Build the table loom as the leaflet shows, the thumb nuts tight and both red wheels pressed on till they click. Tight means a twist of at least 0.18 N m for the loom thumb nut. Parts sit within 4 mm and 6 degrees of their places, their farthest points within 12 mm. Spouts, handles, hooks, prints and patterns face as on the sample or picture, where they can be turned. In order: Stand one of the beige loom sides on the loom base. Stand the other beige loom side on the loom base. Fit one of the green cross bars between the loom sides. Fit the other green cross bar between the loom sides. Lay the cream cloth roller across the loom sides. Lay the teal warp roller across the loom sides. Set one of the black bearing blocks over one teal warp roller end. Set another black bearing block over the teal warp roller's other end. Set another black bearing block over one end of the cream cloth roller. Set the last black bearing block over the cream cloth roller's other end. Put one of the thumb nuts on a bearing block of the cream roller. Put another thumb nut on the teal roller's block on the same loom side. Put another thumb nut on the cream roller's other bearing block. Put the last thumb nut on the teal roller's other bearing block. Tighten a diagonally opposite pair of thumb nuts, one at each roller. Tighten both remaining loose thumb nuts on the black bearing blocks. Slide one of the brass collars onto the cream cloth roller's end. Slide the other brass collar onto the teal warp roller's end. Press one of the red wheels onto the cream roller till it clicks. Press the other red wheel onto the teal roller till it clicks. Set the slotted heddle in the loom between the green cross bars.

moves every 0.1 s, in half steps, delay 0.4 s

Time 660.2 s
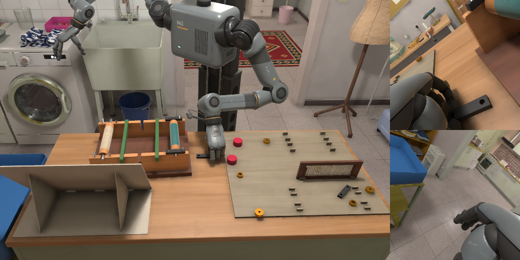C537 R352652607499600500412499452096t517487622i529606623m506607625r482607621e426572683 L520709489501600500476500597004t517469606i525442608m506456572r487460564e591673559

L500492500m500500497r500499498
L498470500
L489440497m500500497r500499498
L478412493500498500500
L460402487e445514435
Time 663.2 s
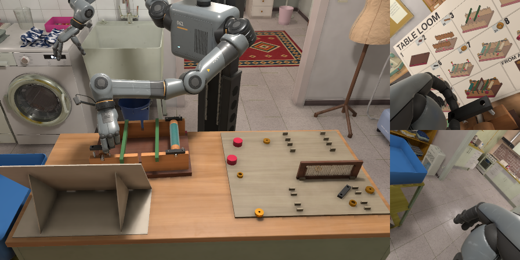C537 R352652607499600500412499452096t517487622i529606623m506607625r482607621e426572683 L428676461501600498466503594004t517469607i525442609m506455563r486457556e498644526

L502510500
hold
hold
hold
hold
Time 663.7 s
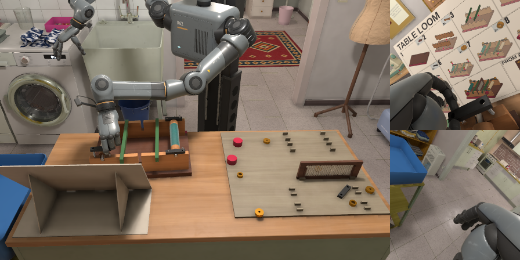C537 R352652607499600500412499452096t517487622i529606623m506607625r482607621e426572683 L428677461502600494467506594004t517469607i525442609m506455563r486457556e499646526

L498502500500502498500
hold
L500504500
L500506500
L500508500
L500508500
L502510500
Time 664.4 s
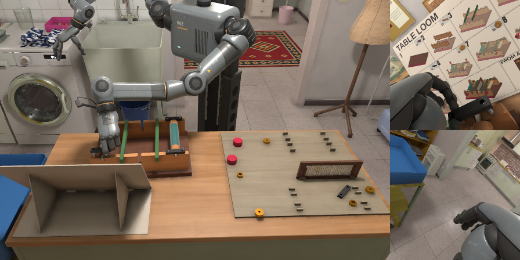C537 R352652607499600500412499452096t517487622i529606623m506607625r482607621e426572683 L428678461503600494468507595004t517469607i525442609m506455563r486457556e499646526

L502510500
L500508500
L500508500
L500510500
L500510500
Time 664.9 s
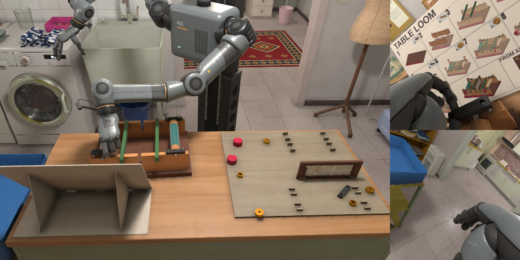C537 R352652607499600500412499452096t517487622i529606623m506607625r482607621e426572683 L428681461503600494468507594004t517469607i525442609m506455563r486457556e499647527

L500510500
L500510500
L500508500
L500506500
hold
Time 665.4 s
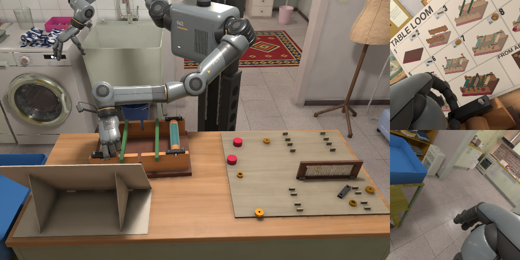C537 R352652607499600500412499452096t517487622i529606623m506607625r482607621e426572683 L428683460503600494468507594004t517469607i525442609m506455563r486457556e499647527

hold
hold
hold
L500500500
Lt503491497i499511493
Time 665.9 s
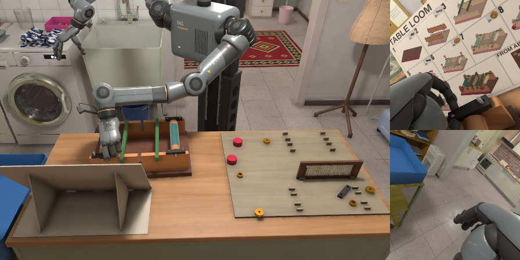C537 R352652607499600500412499452096t517487622i529606623m506607625r482607621e426572683 L428684461503600493468507595004t517469607i525442609m506455563r486457556e499647527

hold
hold
Lt503492497i499509494
L500502500t501497499i500504498
L500504500t500501500i500499500
hold
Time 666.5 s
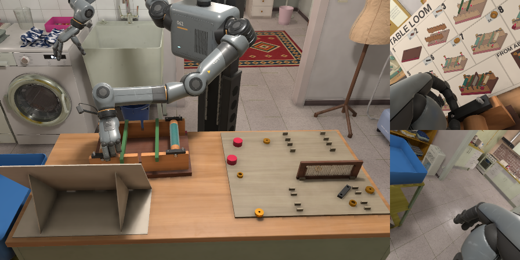C537 R352652607499600500412499452096t517487622i529606623m506607625r482607621e426572683 L428684461503600494468507595004t517469607i525442609m506455563r486457556e499647527

Lt500502500i500498500
Lt500503501i500498500
Lt500506502i501495500m500500501
Lt500507501i501492500m500501505r500501504
Lt501504500m500502507r500501505
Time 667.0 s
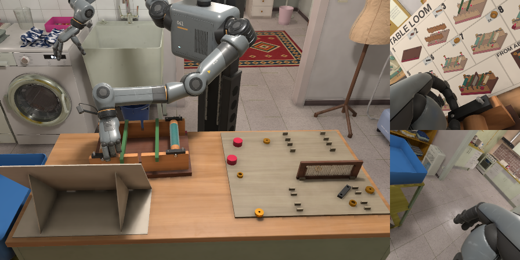C537 R352652607499600500412499452096t517487622i529606623m506607625r482607621e426572683 L428684461503600493468507595005t517469606i525440609m506455563r486457556e500647527

Lt500500499m500502508r500501505
Li500499500m500500506r500501505
Lt500499500m500499504r500501505
L500498500m500499503r500501504
L502496500r500501503
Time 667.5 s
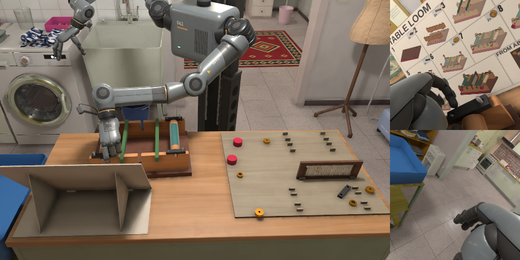C537 R352652607499600500412499452096t517487622i529606623m506607625r482607621e426572683 L428685461503600494468507595016t517477608i526433609m506456568r487458559e499647527

L502492500
L504478499
L510460500
L538450497502496500500
L568446493502494500500
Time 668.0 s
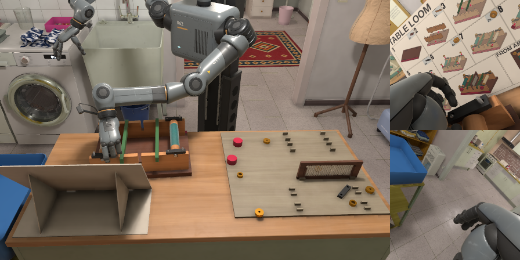C537 R352652607499600500412499452096t517487622i529606623m506607625r482607621e426572683 L428684461503600494468507595015t517476607i526432609m506456575r487459566e500647527

L597454490502492500500
L613466490502490500500
L621478489500488500500
L623484488502488500500
L623488490502490500500
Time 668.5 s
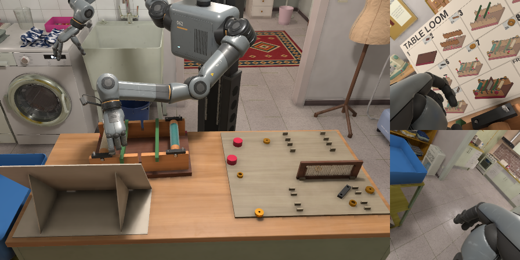C537 R352652607500600500412499452096t517487622i529606623m506607625r482607621e426572683 L436674460502600494466506594015t517476607i526432609m506456575r487460567e505651524

L623492490502490500500e554542520
L625498490501488498500e539542534
L625500490501488498500e541536531
L623502490502488500500e549530523
L623504488502488500500e556524517
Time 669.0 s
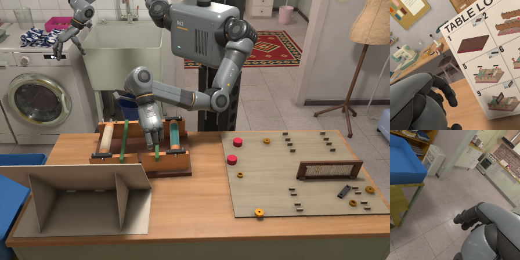C537 R352652607500600500412499452096t517487622i529606623m506607625r482607621e426572683 L468667457502600495457505590015t517476607i526432609m506456575r487460567e524663523

L623506488501488498500e547522521
L623506488500490498500e537522526
L621508491500490500500
L619508491502488500500e532516523
L621510491502488500500e528512522
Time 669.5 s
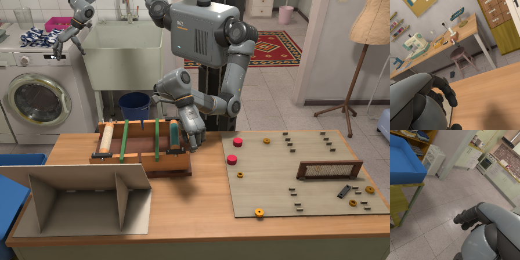C537 R352652607500600500412499452096t517487622i529606623m506607625r482607621e426572683 L502667454502600497448504585015t517476607i526432609m506456575r487460567e537673530

L623514490502488500500
L623514490500490500500
L621514489500490500500
L619516491500488500500
L619518491500488500500
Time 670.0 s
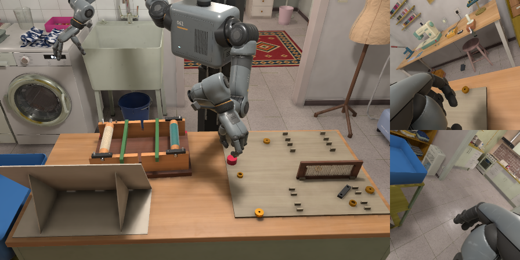C537 R352652607499600500412499452096t517487622i529606623m506607625r482607621e426572683 L536669452502600498439503579015t517476607i526432609m506456575r487460567e547677536

L619520491500490500500
L619522489500490500500
L619524489500490498500e547492505
L619526491500488498500e548490503
L617530492500488500500
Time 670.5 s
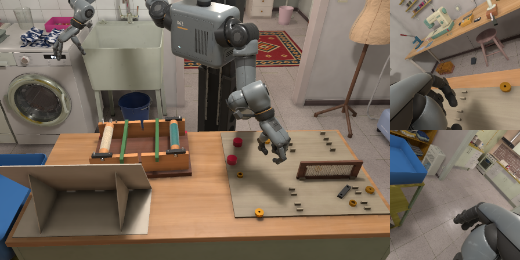C537 R352652607499600500412499452096t517487622i529606623m506607625r482607621e426572683 L569673449501600499431502573015t517476607i526432609m506456575r487460567e559678539

L615534490500490500500
L615540490500490500500
L611546491500490500500
L601554491500490500500
L587560493500492498500
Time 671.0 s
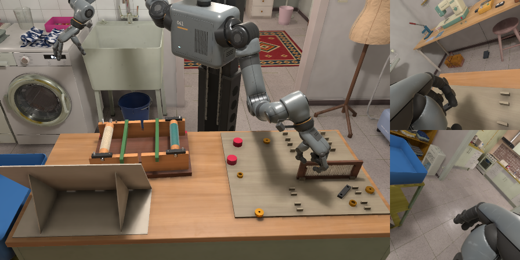C537 R352652607499600500412499452096t517487622i529606623m506607625r482607621e426572683 L602680446501600500424501565015t517476607i526432609m506456575r487460567e571676540

L559556496500494498500
L528546497
L508528498
L500512500
hold
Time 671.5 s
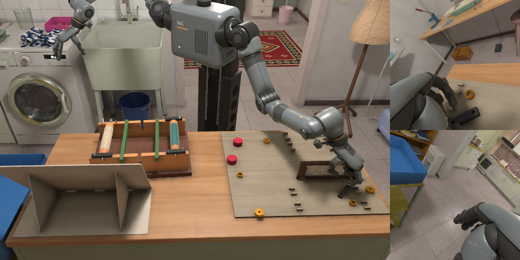C537 R352652607499600500412499452096t517487622i529606623m506607625r482607621e426572683 L631693444500600501419500559015t517476607i526432609m506456575r487460567e580672538

hold
L500514500500498500500
L502526500498496499500
L500528500
L500522500
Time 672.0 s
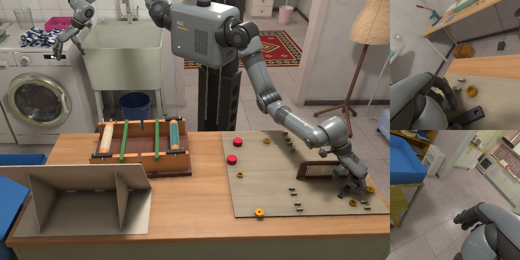C537 R352652607499600500412499452096t517487622i529606623m506607625r482607621e426572683 L635700443501600500418500557015t517476607i526432609m506456575r487460567e580672538

L500516500
L500512500
hold
hold
hold
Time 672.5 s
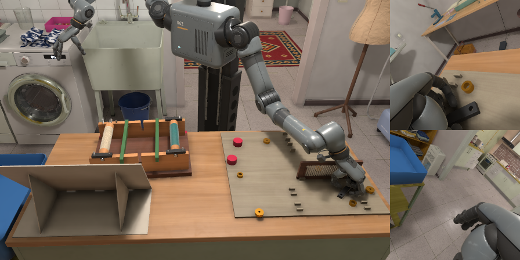C537 R352652607499600500412499452096t517487622i529606623m506607625r482607621e426572683 L636705443501600499417501556015t517476607i526432609m506456575r487460567e579672539

Lt500495500i499505500
hold
hold
Li499505500
hold
Lt500499500i499504500
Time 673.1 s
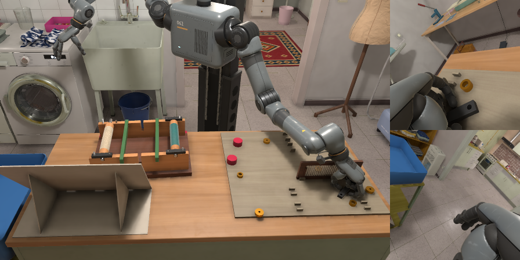C537 R352652607499600500412499452096t517487622i529606623m506607625r482607621e426572683 L636706443501600499417502556012t517474607i526434609m506456575r487460567e579673539

Lt500498500i499504500
Lt500501500i500500501
Lt501498499i500503498m500500499r500500499
Lt501493497i499506496m500500497r500500497
Lt501490496i499509495
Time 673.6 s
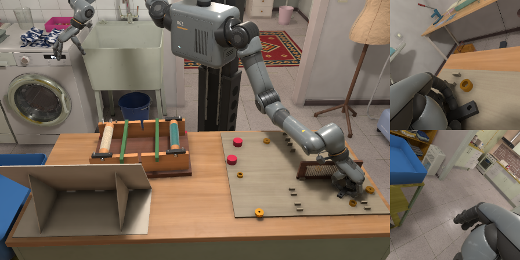C537 R352652607499600500412499452096t517487622i529606623m506607625r482607621e426572683 L636706443501600499417502556006t517470607i525440609m506456575r487460567e579673539

Li499508496m500500497r500500497
Lt501490497i499509496m500500497r500500497
Li499510496m500500497r500500497
Lt502490497m500500497r500500497
Li499510495m500500497r500500497
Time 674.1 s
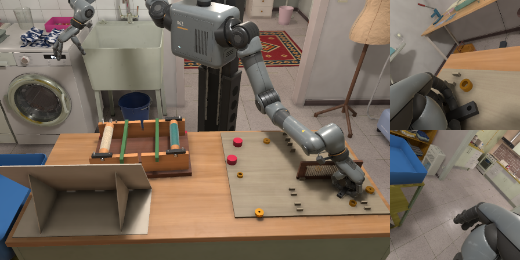C537 R352652607499600500412499452096t517487622i529606623m506607625r482607621e426572683 L636706443501600499417502556004t517469606i525441608m506456572r487460564e579673539

hold
L500492502m500500497r500499497
L500470502
L496440501500502500500m500500497
L486418503500508500500e514492497
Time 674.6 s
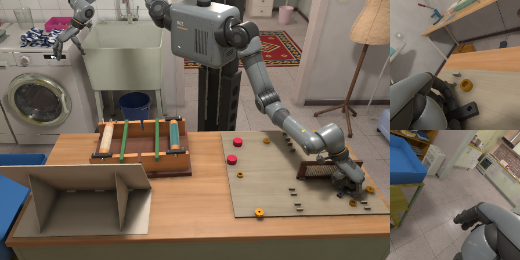C537 R352652607499600500412499452096t517487622i529606623m506607625r482607621e426572683 L636706443502600499417502556004t517469607i525442609m506456568r487460560e579673539

L469414508500520500500m500499498r500499499
L448424513502534501500
L434442518502544501500
L427458520500548500500
L423474521500550500500
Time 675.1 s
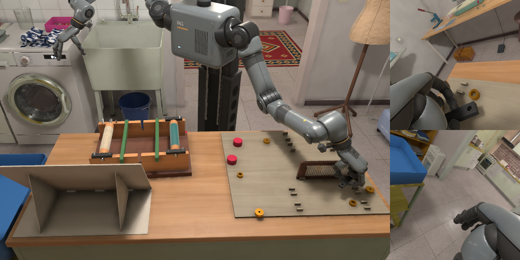C537 R352652607499600500412499452096t517487622i529606623m506607625r482607621e426572683 L633692444502600499420502560004t517469607i525442609m506456564r487459557e581672539

L423484521500550502500
L423492521500550502500
L423500521500550502500
L422506519500550502500
L422512519500550502500
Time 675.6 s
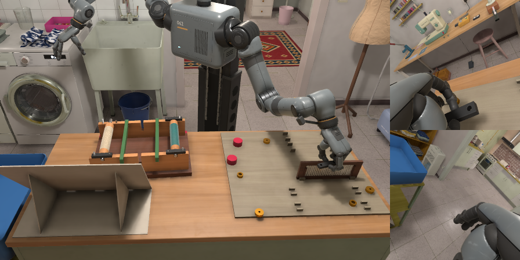C537 R352652607499600500412499452096t517487622i529606623m506607625r482607621e426572683 L614680449502600499452502588004t517469607i525442609m506455563r487458556e581675546

L423520521500550502500
L423528521500550502500
L422538519500550500500
L423550521500550500500
L431562519500546502500
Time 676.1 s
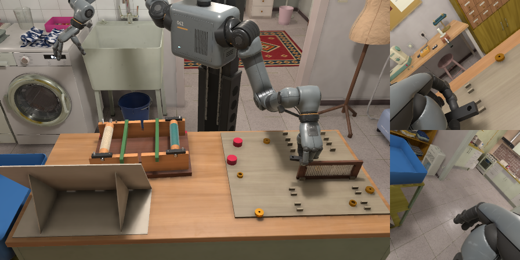C537 R352652607499600500412499452096t517487622i529606623m506607625r482607621e426572683 L593681455501600499497501600004t517469607i525442609m506455563r487458556e580678554

L442574514500536502500
L461572510500524502500
L483554504500512502500
L494532501
L499514502
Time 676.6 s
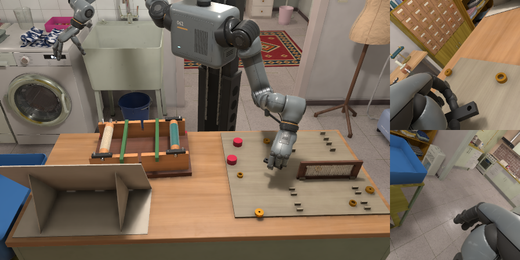C537 R352652607499600500412499452096t517487622i529606623m506607625r482607621e426572683 L573694461501600499541501591004t517469607i525442609m506455563r487458556e579679563

hold
L502498500
hold
hold
L500500500
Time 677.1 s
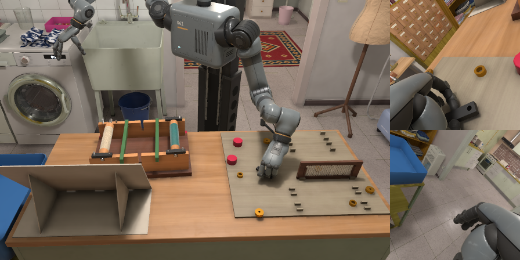C537 R352652607499600500412499452096t517487622i529606623m506607625r482607621e426572683 L569705462500600499548501587004t517469607i525442609m506455563r487458556e577680567

L500500500498500500500
L500500500497500503500
L500502502495500503500
L500502500495500503500
L500502500
L500504500
L500506500
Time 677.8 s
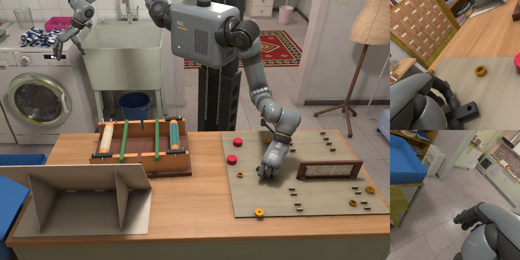C537 R352652607499600500412499452096t517487622i529606623m506607625r482607621e426572683 L569705462499600497548503588004t517469607i525442609m506455563r487458556e577680567

L500508500
L500508500
L500508502
hold
L500500500
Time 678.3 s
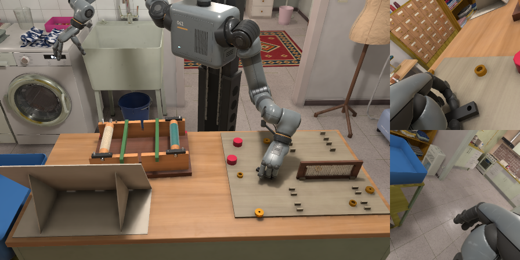C537 R352652607499600500412499452096t517487622i529606623m506607625r482607621e426572683 L569706461498600496548505587004t517469607i525442609m506455563r487458556e577681569

hold
hold
hold
hold
hold
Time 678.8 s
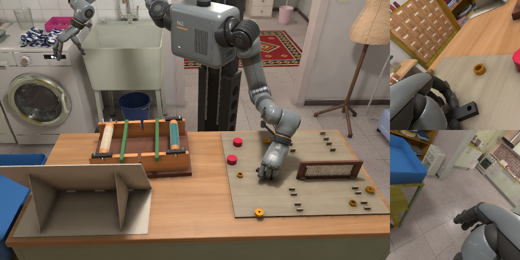C537 R352652607499600500412499452096t517487622i529606623m506607625r482607621e426572683 L569706462498600496548505587004t516469607i525442609m506455563r487458556e577681569

Lt501495498i499506497
Lt500500501i500501500
L500498500t500501500i500499500
Lt500502500i500498500
Lt500503500i500498500
Lt500503500i500497500
Lt500508502i501491500m500501504r500501504
